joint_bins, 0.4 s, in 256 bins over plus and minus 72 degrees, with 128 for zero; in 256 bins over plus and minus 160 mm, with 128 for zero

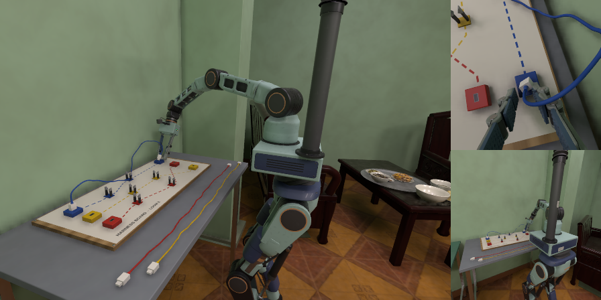R joints 24 73 5 49 23 69 -124, 658 -123 54, 3 46 -89, 100 1 4, 31. Torso joints 394. Base. Camera -53 883 456, 31 -90 -29, -94 -34 4

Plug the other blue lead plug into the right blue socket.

131 98 125 172 136 111 148 59 128 128 128 128
